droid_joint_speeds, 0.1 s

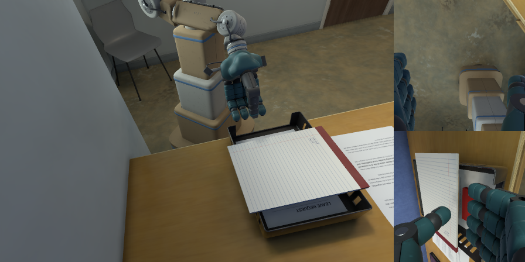R joints -10 -5 97 -39 -55 -127, 455 -361 134, 51 -50 -70, -50 50 -71, 26, tips 0 -28 180, 43 24 183, 14 24 183, -14 24 183, -43 24 183. L joints 50 13 58 15 -106 98, 654 243 323, 0 0 -100, 0 -100 0, 156, tips 0 97 180, 43 -93 183, 14 -93 183, -14 -93 183, -43 -93 183. Torso joints 730. Camera 661 -820 598, -48 48 -73, 80 58 -14

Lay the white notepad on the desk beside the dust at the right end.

[0.12, -0.03, -0.50, -0.61, 0.45, 0.56, 0.84, 0.000, 0.000, 0.000, 0.000, 0.000, 0.000, 0.000, 0.000, 0.000, 0.000, 0.000, 0.000, 0.000, 0.000, 0.000, 0.01, 0.00, -0.01, 0.00, 0.01, 0.00, 0.00, 0.000, 0.000, 0.000, 0.000, 0.000, 0.000, 0.000, 0.000, 0.000, 0.000, 0.000, 0.000, 0.000, 0.000, 0.000, 0.000]
